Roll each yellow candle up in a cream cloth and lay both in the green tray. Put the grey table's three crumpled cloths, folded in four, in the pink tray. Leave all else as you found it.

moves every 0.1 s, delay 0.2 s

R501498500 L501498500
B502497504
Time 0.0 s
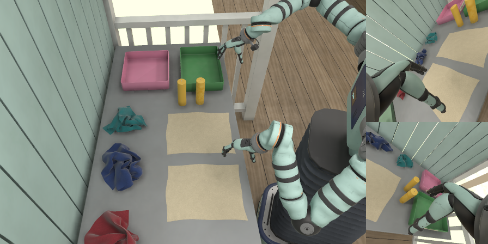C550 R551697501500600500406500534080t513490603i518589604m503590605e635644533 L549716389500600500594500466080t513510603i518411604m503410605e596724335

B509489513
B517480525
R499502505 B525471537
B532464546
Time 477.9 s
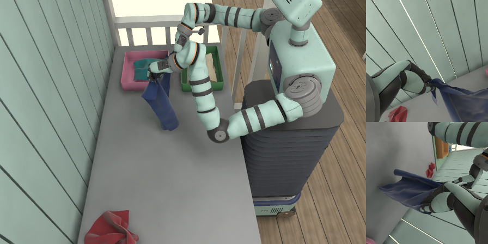C550 R487688494446583513495513401000t512534606i517542606m502542606e531680571 L474681453471592528595524520000t512469605i518458605m503460607e534707410

R497481507496495486500 L509503497502503499500
R497481506496495486500 L509503497
R498484504497496489500 L507502497501502499500
R498488503498497493500 L505501498
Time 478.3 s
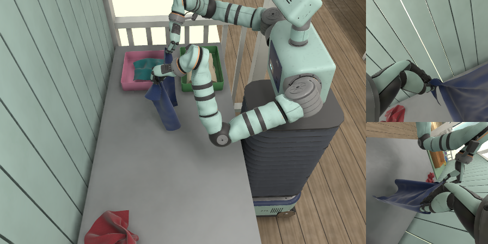C550 R486680497465593504506506400000t512534606i517542605m502542606e530674569 L478683452474591532596522517000t512469605i518458605m503459607e536711408

R500493502499498496500 L504500499
hold
R501498500
hold
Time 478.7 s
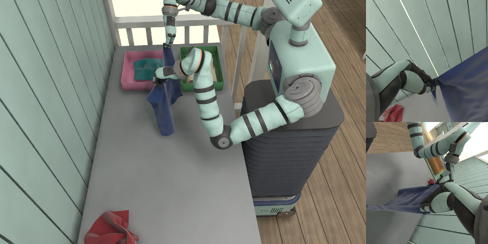C550 R485676498474597500511503401000t512534606i517542605m502542606e530672568 L479684451475591533596521516000t512469605i518458605m503459607e536711407

hold
hold
hold
hold
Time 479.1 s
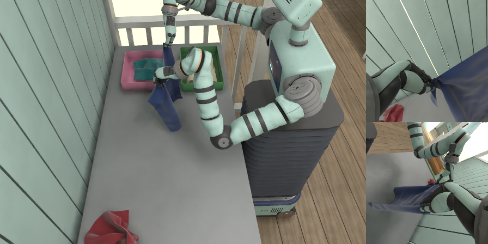C550 R485676498474597500511503401000t512534606i517542605m502542606e530671567 L479684451475591533597521516000t512469605i518458605m503459607e536711407

hold
hold
hold
hold
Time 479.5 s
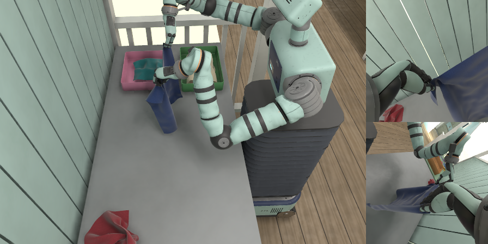C550 R485676498474597500511503401000t512534606i517542605m502542606e530671567 L479684451475591533597521516000t512469605i518458605m503459607e536711407

hold
hold
hold
hold
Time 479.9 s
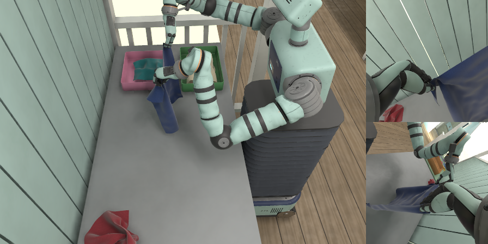C550 R485676498474597500511503401000t512534606i517542605m502542606e530671567 L479684451475591533597521516000t512469605i518458605m503459607e536711407

hold
hold
hold
hold
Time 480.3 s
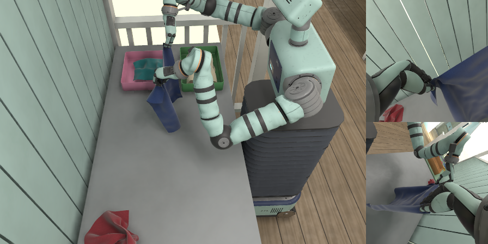C550 R485676498474597500511503401000t512534606i517542605m502542606e530671567 L479684451475591533597521516000t512469605i518458605m503459607e536711407

hold
hold
hold
hold
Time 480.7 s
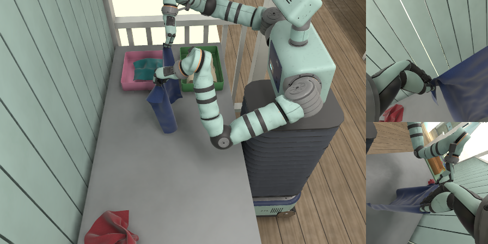C550 R485676498474597500511503401000t512534606i517542605m502542606e530671567 L479684451475591533597521516000t512469605i518458605m503459607e536711407

hold
hold
hold
hold
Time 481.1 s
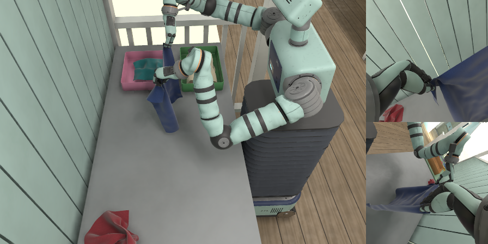C550 R485676498474597500511503401000t512534606i517542605m502542606e530671567 L479684451475591533597521516000t512469605i518458605m503459607e536711407

hold
hold
hold
hold
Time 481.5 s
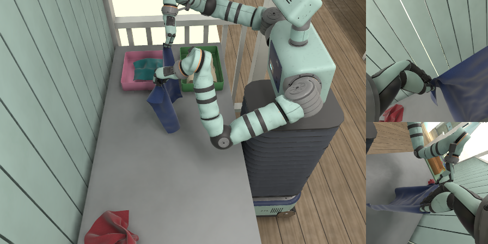C550 R485676498474597500511503401000t512534606i517542605m502542606e530671567 L479684451475591533597521516000t512469605i518458605m503459607e536711407

hold
hold
hold
hold
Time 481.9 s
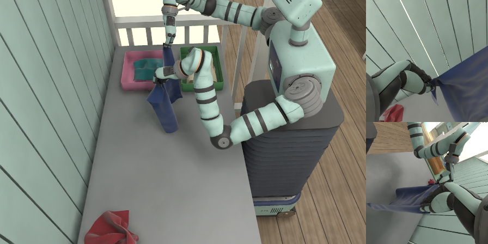C550 R485676498474597500511503401000t512534606i517542605m502542606e530671567 L479684451475591533597521516000t512469605i518458605m503459607e536711407

hold
hold
hold
hold
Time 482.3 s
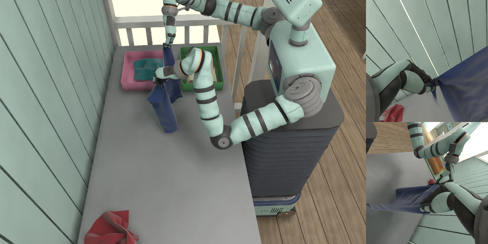C550 R485676498474597500511503401000t512534606i517542605m502542606e530671567 L479684451475591533597521516000t512469605i518458605m503459607e536711407

hold
hold
hold
hold
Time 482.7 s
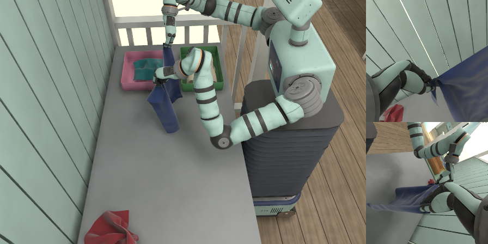C550 R485676498474597500511503401000t512534606i517542605m502542606e530671567 L479684451475591533597521516000t512469605i518458605m503459607e536711407

R501497499 L502502501502501500500
R501496498500500499500 L502507501504501500500
R501495496 L503512501506501500500
R501494495500499499500 L504516501507502500500
R501493495500499499500 L504517502508502500500
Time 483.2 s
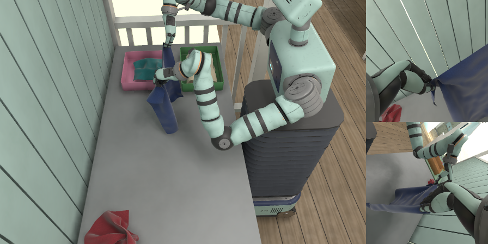C550 R485675497475597500511503401000t512534606i517542605m502542606e530670566 L479687452475590537597520516000t512469605i518458605m503459607e539715407

R501493495500499499500 L503516504508502499500
R501494496500499499500 L503516506507502499500
R500494496500499499500 L504515507507502500500
R500493496500499499500 L504514508508502500500
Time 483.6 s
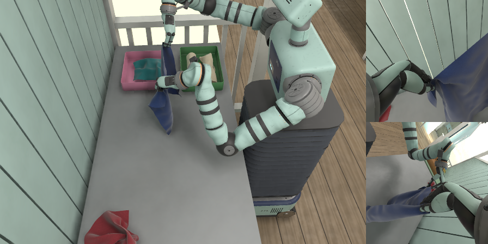C550 R485673495477597500512503401000t512534606i517542605m502542606e529668564 L480695453477585548597518515000t512469605i518458605m503459607e544724406

R501493495500499499500 L503514509508502500500
R501493495500499499500 L503513510508502499500
R501493496500499499500 L503512511508502499500
R501494496500499499500 L503511513507501500500
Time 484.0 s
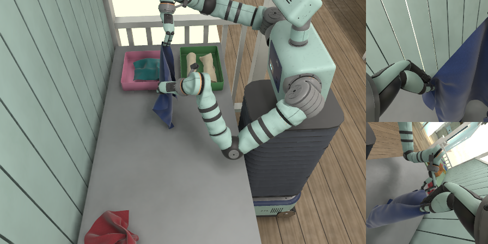C550 R485671493479598499514502401000t512534606i517542605m502542606e528667561 L481701457479579557598516514000t513469605i518458605m503459607e549730408

R501494495501499499500 L504509514507501500500
R500493495501499498500 L504508514508502500500
R500493495 L503507515508502500500e508507502
R501493496500499499500 L502506516507502500500e505503497
